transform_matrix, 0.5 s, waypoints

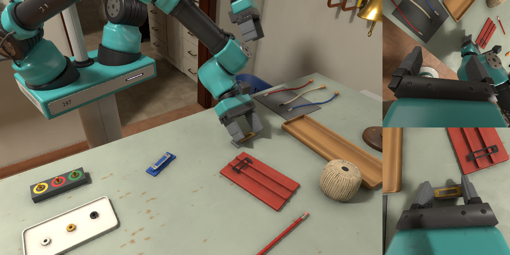R 726 105 833, 78 -14 -60, -17 -99 0, 60. L 587 287 1020, 56 -6 -83, 33 -90 29, 94. Camera 1026 -405 1289, -57 55 -61, 70 71 0
right matrix: 0.596 -0.172 0.784 0.726 -0.102 -0.985 -0.139 0.105 0.796 0.003 -0.605 0.833; gripper: 0.060
left matrix: 0.762 0.327 0.558 0.587 0.430 -0.901 -0.060 0.287 0.483 0.286 -0.827 1.020; gripper: 0.094

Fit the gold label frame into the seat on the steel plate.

right matrix: 0.601 -0.177 0.779 0.726 -0.103 -0.984 -0.144 0.105 0.793 0.007 -0.610 0.836; gripper: 0.075
